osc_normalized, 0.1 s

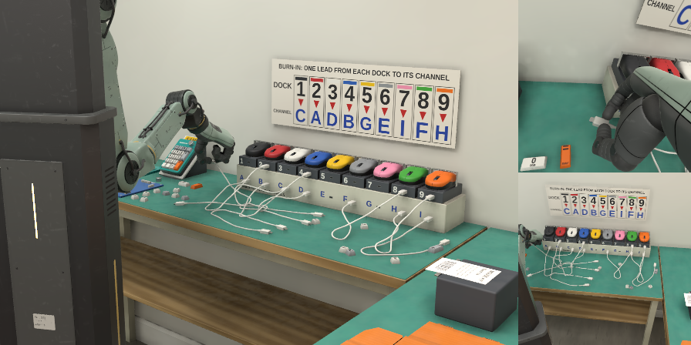R 624 -127 81, 31 20 -93, 57 -82 1, 2, tips 22 41 128, 24 69 131, 9 54 75, -13 52 68. Base. Camera -1298 -672 552, 95 20 -24, 21 -98 0

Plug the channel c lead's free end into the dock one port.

[-0.016, -0.038, 0.002, -0.004, 0.003, -0.109, 1.00, 0.000, 0.012, -0.009, 0.002, -0.010, -0.009, 0.000, 0.000, 0.000, 0.000, 0.000, 0.000, 0.000, 0.000, 0.000]
